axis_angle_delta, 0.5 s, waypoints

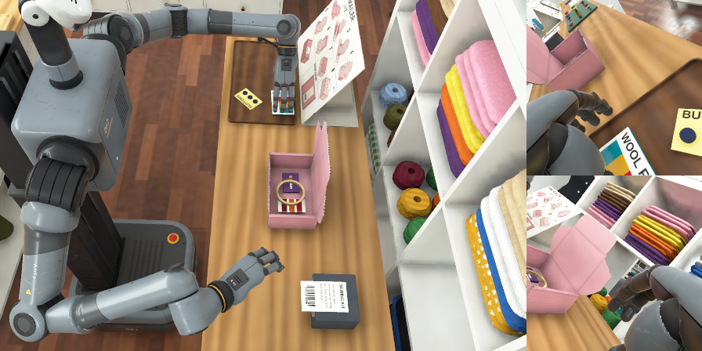R 474 -303 985, 38 33 -86, 65 56 51, 59, tips 17 9 124, 27 85 125, 6 85 124, -16 85 121. L 539 365 872, 0 1 -100, -1 100 1, 96, tips 17 23 117, 30 -116 118, 6 -117 119, -19 -117 115. Base. Camera 439 -703 1991, 4 55 -83, 100 1 5

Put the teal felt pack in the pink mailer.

right position: 0.0 0.0 0.0; gripper: 5.9; thumb: 0.0 0.0 0.0; index: 0.0 0.0 0.0; middle: 0.0 0.0 0.0; ring: 0.0 -0.1 0.0
left position: 0.0 0.1 -3.8; rotation: -0.65 -0.06 0.76 2.3; thumb: 0.0 0.1 0.0; index: 0.0 0.0 0.1; middle: 0.0 0.0 0.1; ring: 0.0 0.0 0.0
base: 0.0 0.0 0.0
